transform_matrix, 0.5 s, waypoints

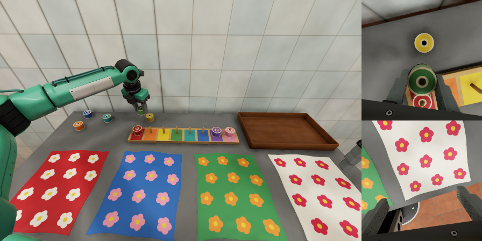R 426 -389 212, 0 0 -100, 0 -100 0, 110. L 686 321 104, 19 -3 -98, -22 -97 -2, 40. Base. Head 11 39. Camera 138 17 526, 76 15 -63, 20 -98 0
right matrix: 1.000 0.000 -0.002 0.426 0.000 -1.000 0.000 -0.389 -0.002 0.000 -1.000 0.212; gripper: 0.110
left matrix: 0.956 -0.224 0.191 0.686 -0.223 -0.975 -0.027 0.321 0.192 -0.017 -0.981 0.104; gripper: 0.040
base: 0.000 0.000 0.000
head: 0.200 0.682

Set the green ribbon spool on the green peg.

right matrix: 1.000 0.000 -0.001 0.426 0.000 -1.000 0.001 -0.390 -0.001 -0.001 -1.000 0.211
left matrix: 0.879 -0.443 0.175 0.647 -0.437 -0.897 -0.069 0.139 0.188 -0.016 -0.982 0.092; gripper: 0.035
